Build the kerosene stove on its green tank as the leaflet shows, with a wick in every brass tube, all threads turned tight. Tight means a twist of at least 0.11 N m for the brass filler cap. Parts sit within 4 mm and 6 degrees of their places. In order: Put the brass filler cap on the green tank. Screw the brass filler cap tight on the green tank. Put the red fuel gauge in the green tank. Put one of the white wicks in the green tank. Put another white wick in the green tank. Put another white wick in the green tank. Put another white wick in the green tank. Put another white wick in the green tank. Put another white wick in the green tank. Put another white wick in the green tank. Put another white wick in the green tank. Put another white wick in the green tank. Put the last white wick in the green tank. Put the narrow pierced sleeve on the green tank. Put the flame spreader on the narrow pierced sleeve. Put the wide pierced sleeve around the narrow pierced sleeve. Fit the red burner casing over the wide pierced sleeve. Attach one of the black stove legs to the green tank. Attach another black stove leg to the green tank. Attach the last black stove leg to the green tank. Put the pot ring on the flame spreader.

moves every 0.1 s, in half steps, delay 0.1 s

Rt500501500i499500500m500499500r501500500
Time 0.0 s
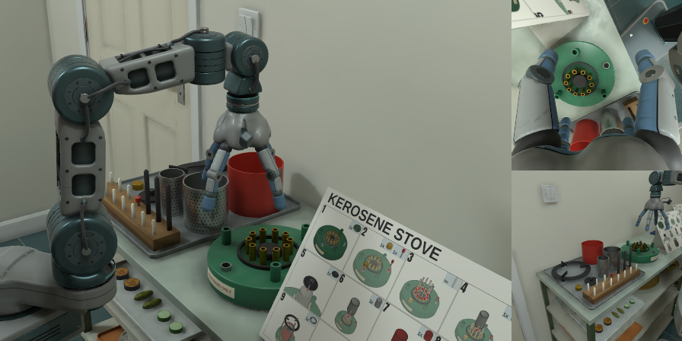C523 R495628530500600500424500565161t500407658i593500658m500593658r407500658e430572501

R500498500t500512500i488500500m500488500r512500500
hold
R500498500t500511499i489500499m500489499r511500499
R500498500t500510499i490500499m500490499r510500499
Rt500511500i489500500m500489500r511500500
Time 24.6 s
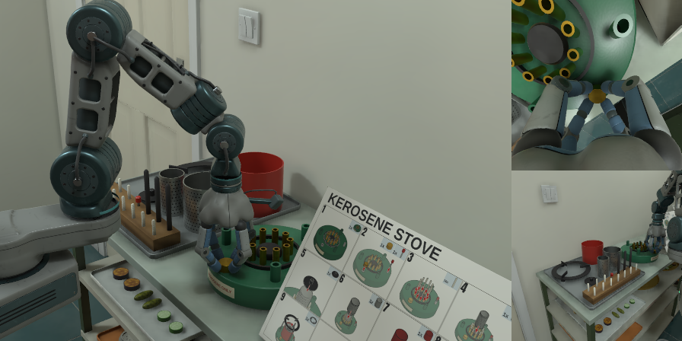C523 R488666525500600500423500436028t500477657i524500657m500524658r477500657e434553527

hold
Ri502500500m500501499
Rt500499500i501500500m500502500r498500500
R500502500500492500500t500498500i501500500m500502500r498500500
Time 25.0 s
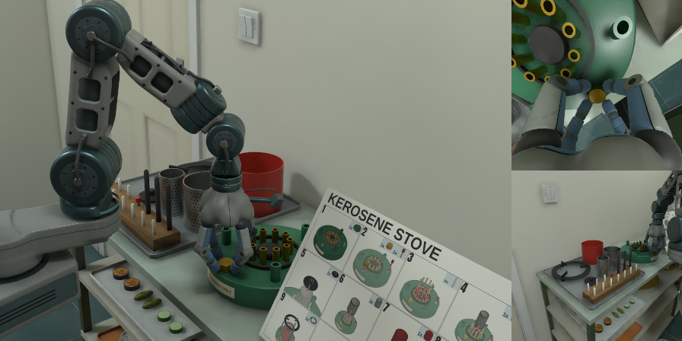C523 R488665525500600500423500436036t500473657i528500657m500527657r474500657e434553527

R500502500500454500500r498500500
R500500500502414501500t500498501i501500500e503498478
R498498499502396501500
R499500497500392500500
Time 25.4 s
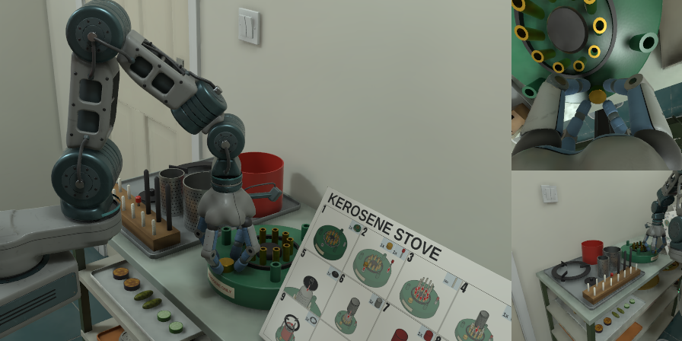C523 R488665525500600500465500406040t500471658i529500657m500529658r472500657e434553523

R500500500500392500500r499500500
R500500500500392500500
R500500500500392500500
R500500500500392500500
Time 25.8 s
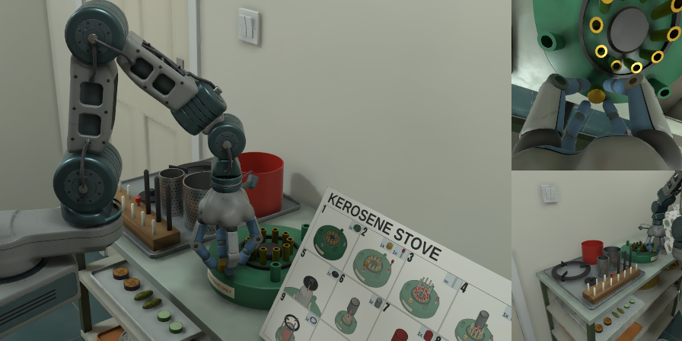C523 R488666525500600500534500406040t500470658i529500657m500529658r471500657e434552521

R500500500500390500500
R500500500502390501500e506500473
R500500500502392501500
R500500500500392500500
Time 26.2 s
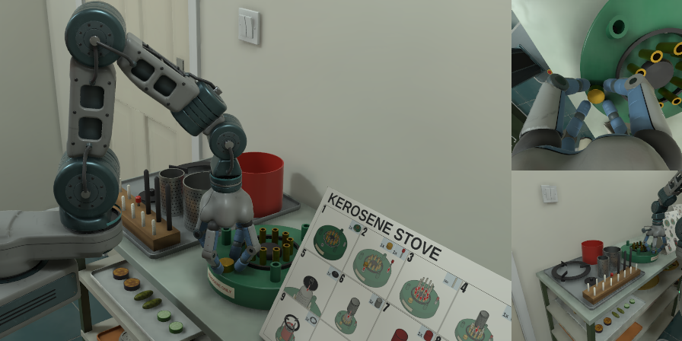C523 R488666525500600500592500460040t500470658i529500657m500529658r471500657e435552516

R500500500500392500500
R500500500500392500500
R500500500500392500500
R500500500500392500500
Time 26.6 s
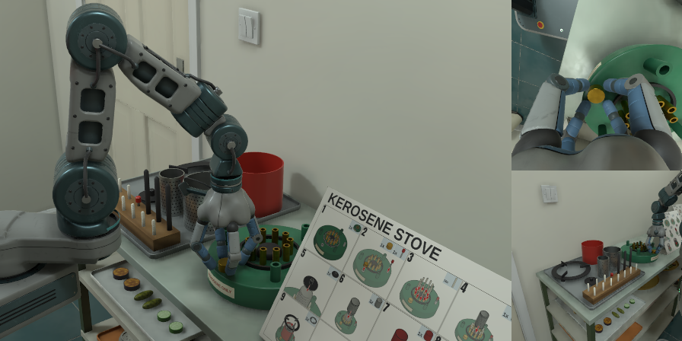C523 R488666525500600500588500547040t500470658i529500657m500529658r471500657e436553511

R500500500500392500500
R500500500500392500500
R500498500500392500500
R500498500500390500500
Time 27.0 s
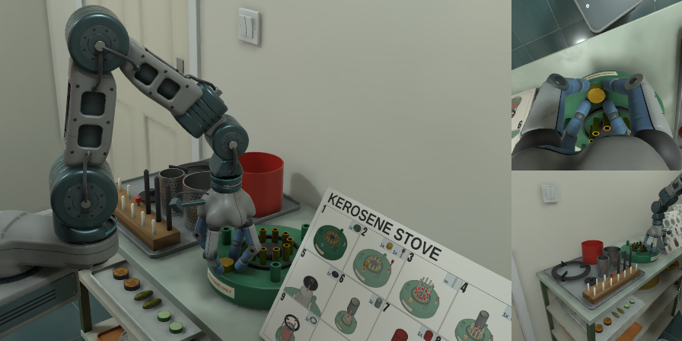C523 R488666525500600500537500593040t500470658i529500657m500529658r471500657e436553508

R500500500500390500500
R500502500500392500500
R500500500500392500500
R500498500500400500500
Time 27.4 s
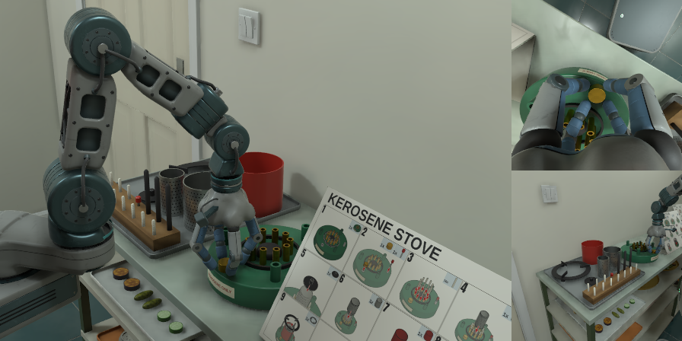C523 R488666525500600500449500586040t500470658i529500657m500529658r471500657e437553505

R500500500500436500500
hold
hold
hold
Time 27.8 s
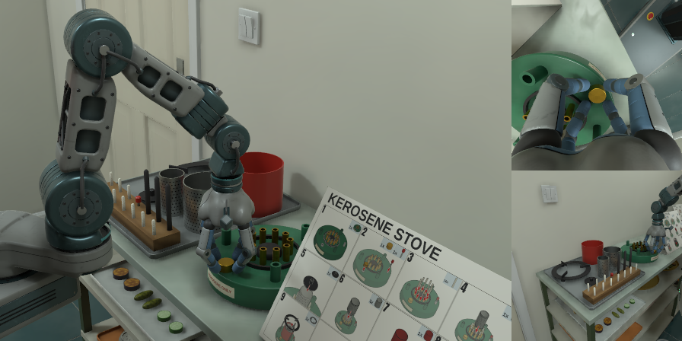C523 R488666525500600500427500568040t500470658i529500657m500529658r471500657e438553504

R500500500500500500500t500506500i495500500m500495500r504500500
R500502500
Rt500506500i495500500m500494500
R500502500500508500500t500506500i498500500m500494500r504500501
R500500500500542500500t500501500i500500499m500494500r504500501
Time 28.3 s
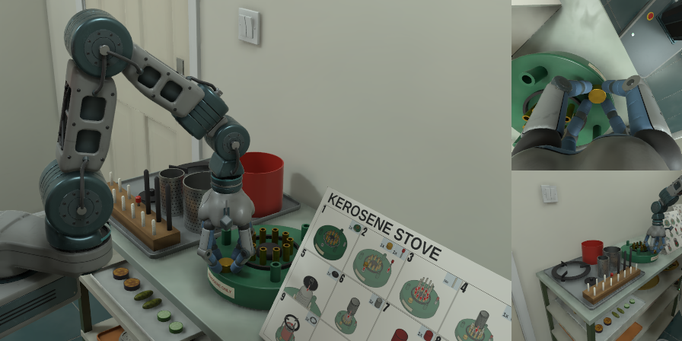C523 R488666525500600500427500569030t500476658i525500658m500525658r474500657e438553504

R500500500500578500500t500500499m500500499r505500500
R499502502500598500500m500500499r506500500
R500502500500602500500t500506498i496500499m500493497r504500498e498500506
R500500500500602500500t500511496i488500495m500484494r511500494
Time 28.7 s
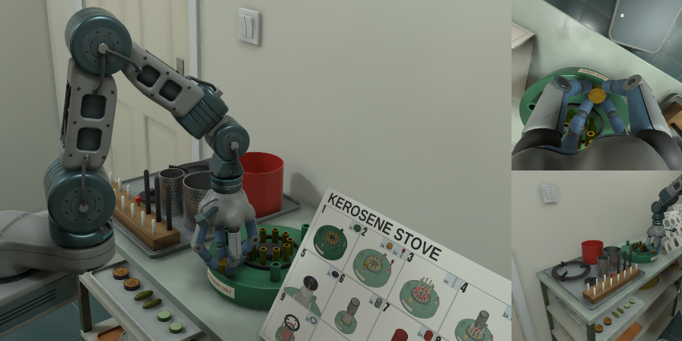C523 R488666525500600500476500597030t500475658i526500657m500524658r478500658e437553505

R498500499500602500500t500516493i480500491m500478490r518500490
R499500502500600500500t500517492i478500490m500476488r521500489
R497500501500600500500i479500490
R499500502500602500500t500516493r520500490
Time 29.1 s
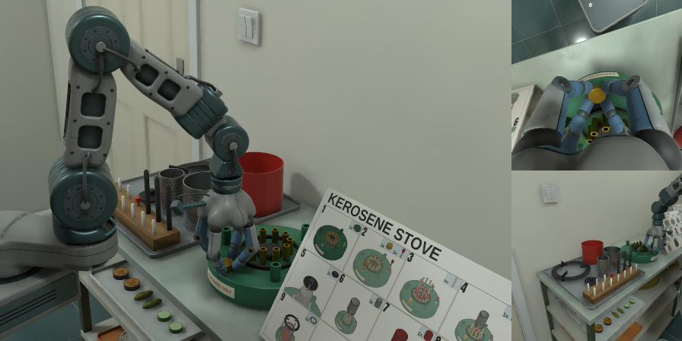C523 R488666525500600500557500582026t500477658i524500657m500522658r479500657e436553508

R499500502499602502500
R498498503499600502500
R498498503500600500500
R498500503500602500500
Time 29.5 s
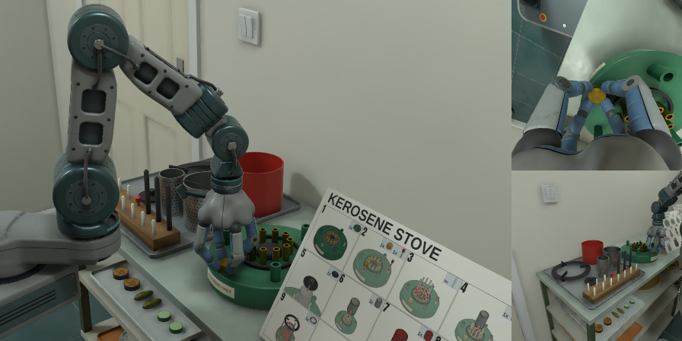C523 R488666524500600500598500521026t500477658i524500657m500522658r479500657e436553512

R499500504500602500500
R499498504500600500500e498498513
R499498504501594498500
R502500504501560498500
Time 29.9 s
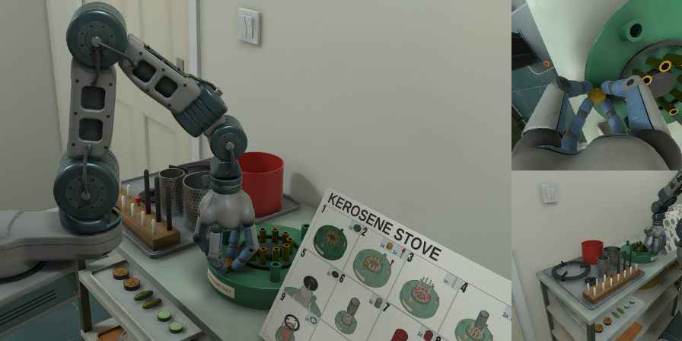C523 R488666525500600500591500458026t500477658i523500657m500522658r478500657e435553515

R501500503500524500500i481499491r521499489
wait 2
Rt500512495i486499494m500482491r516499492
Rt500504498i495500498m500494497r506500497
Rt500499500i501500500m500501500r499500500
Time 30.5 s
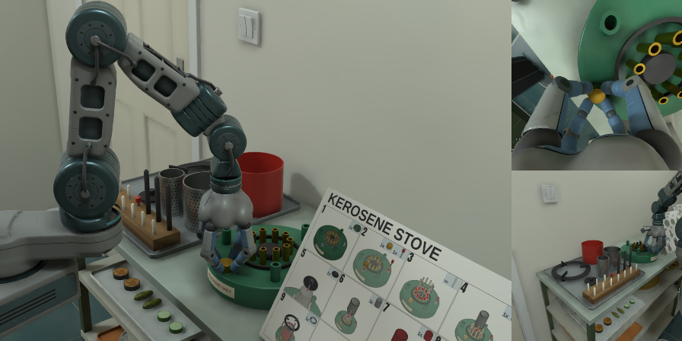C523 R488666525500600500582500442027t500477658i523500657m500523658r477500658e435552516

R502500501t500497500i503500500m500503500r497500500
Rt500495500i505500500m500505500r496500500
Rt500494499i507500500m500507499r494500499
Ri504500500m500505499
Rt500498500i501500501m500502500r497500500
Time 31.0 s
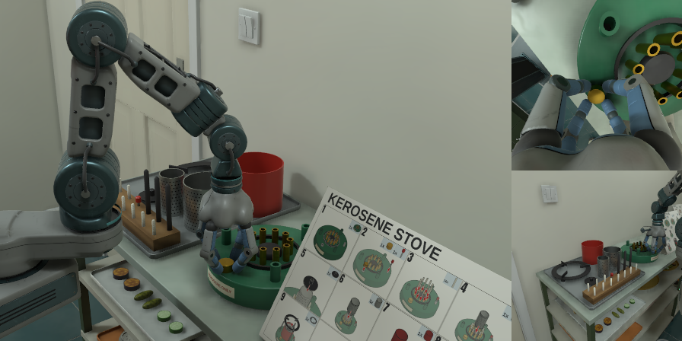C523 R488666525500600500582500442039t500471657i529500657m500529658r472500658e435552516

R500498500i500500501
R500488500
R500480500r501500500
R500476500
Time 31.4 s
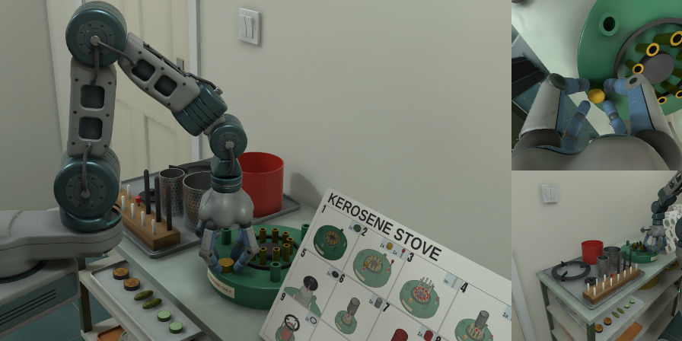C523 R488664525500600500582500442041t500470658i530500658m500530658r470500658e434552516

R500480500
R500488500
hold
hold
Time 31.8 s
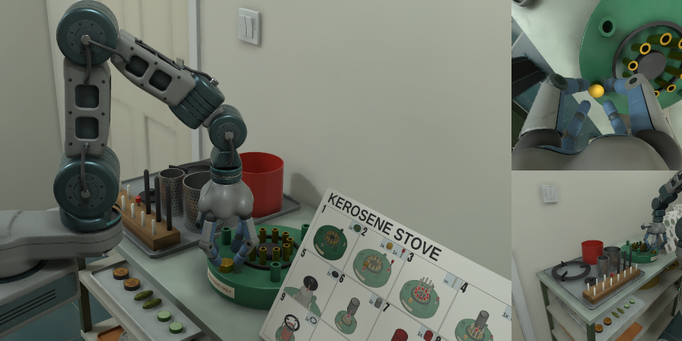C523 R488661525500600500582500442041t500470658i530500658m500530658r470500658e431552516

hold
R500474500t500505500i494500500m500494500r506500500
R499446502
R491432513500494500500t500505500i494500500m500494500
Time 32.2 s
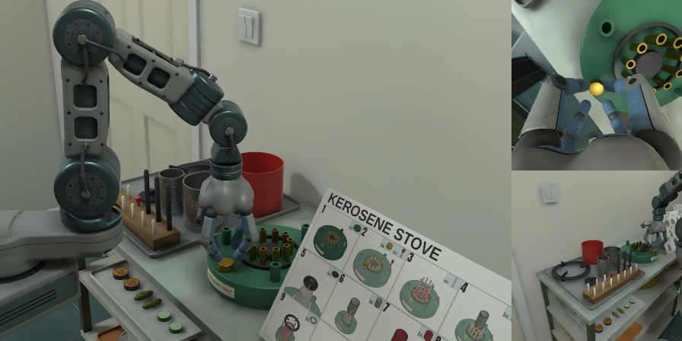C523 R488657525500600500582500442036t500472658i527500658m500527658r473500658e430552515

R482432527500486500500t500505500i494500500m500494500r505500500
R471452541500474500500t500502500i497500499m500496499r503500499
R463474552499464502500t500506498i490500496m500490496r510500496
R459488559499462502500t500502499i496500498m500496498r504500498
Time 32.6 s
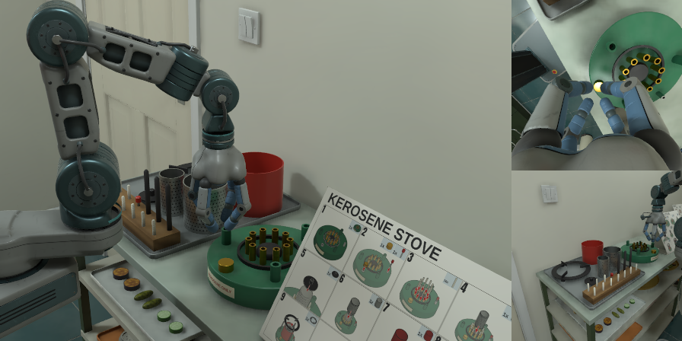C523 R483645531501600500589499454025t500477658i521500657m500521658r478500657e419552515

R458490561500460500500t500506497i491500496m500491496r508500496
R456490560502460501500t500500501i501500501m500501501r499500501
R456492560501462503500t500503499i497500499m500496499r503500499
R458492561499462502500t500505498i494500497m500493497r507500497
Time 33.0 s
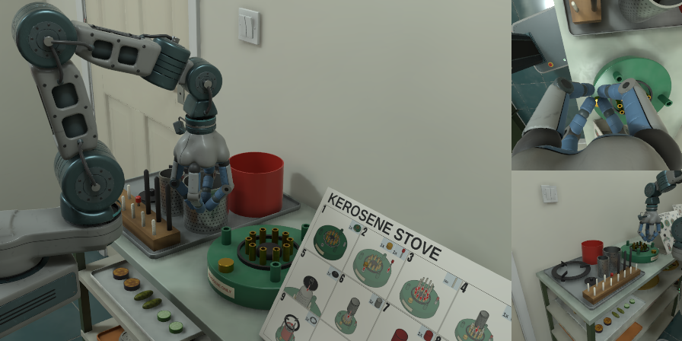C523 R473643546500600500599500485015t500481656i516500655m500515655r484500655e412553515

R457492562500460500500t500498501i505500502m500505502r496500502e492504495
R457490562502460501500r494500503
R456492560502462501500
R458492561502462501500
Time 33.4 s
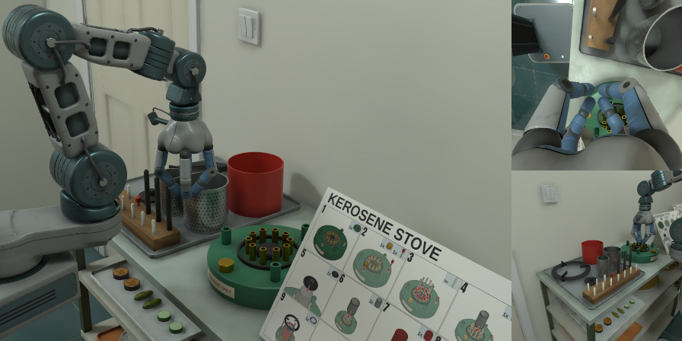C523 R465641557500600500599500511018t500480657i518500656m500518656r482500656e411554515

R458492561500462500500
R458490561500460500500
R457490562502460501500
R456492560501462503500
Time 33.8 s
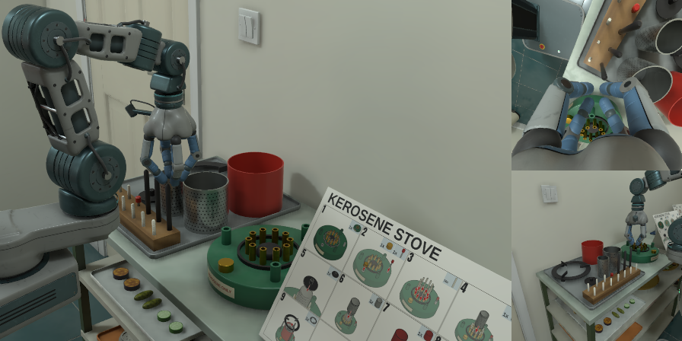C523 R454639572500600500591500542021t500480657i520500657m500520657r480500657e411554518

R456492560499462502500
R458492561500462500500
R458490561502462501500
R458490561502460501500
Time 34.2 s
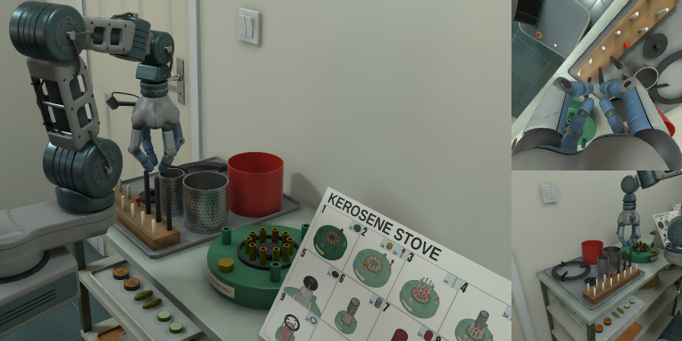C523 R445637585500600499575500566021t500480657i520500657m500520657r480500657e413553524

R458492561500460500500
R457494558500462500500
R458498556502462501500
R464512551502464501500
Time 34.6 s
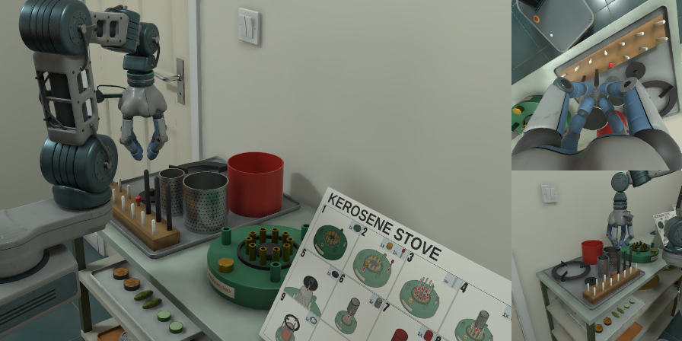C523 R437636596500600499556501583021t500480657i520500657m500520657r480500657e414552530

R471532543500470500500
R480562530500482500500
R487584516
R495578504
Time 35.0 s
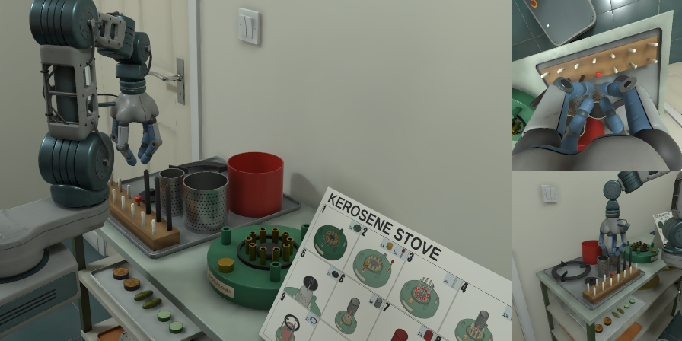C523 R431645605500600499539501592022t500479657i520500657m500520657r480500657e415552540

R500556500
R501530498
hold
hold
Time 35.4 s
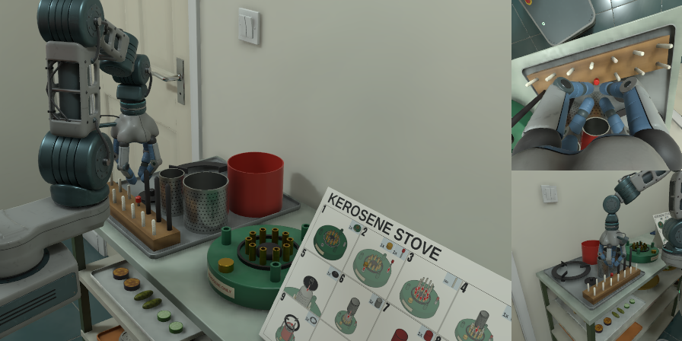C523 R431656605500600499539501592022t500479657i520500657m500520657r480500657e417552546

hold
hold
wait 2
R500516500
R500536500
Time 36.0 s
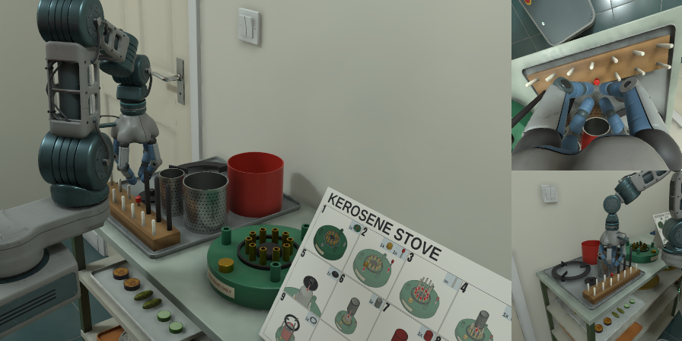C523 R431656605500600500540500592022t500479657i520500657m500520657r480500657e417552546

R500548500
R499550497
R498544499503500499500
R498534499
